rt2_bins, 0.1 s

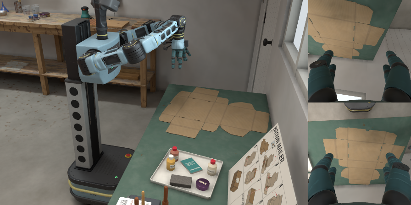R 504 -19 1053, 8 0 -100, 2 100 0, 112, tips 19 -66 131, 19 66 131, -19 66 131, -19 -66 131. L 502 209 1004, 57 -10 -82, 1 99 -11, 112, tips 19 66 131, 19 -66 131, -19 -66 131, -19 66 131. Base. Camera 768 -1582 1619, -22 86 -46, 97 25 1

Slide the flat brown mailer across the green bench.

0 138 119 116 128 121 126 0 128 128 128 128 128 128 128 128 128 128 128 128 141 127 118 128 128 126 0 128 128 128 128 128 128 128 128 128 128 128 128 128 128 128
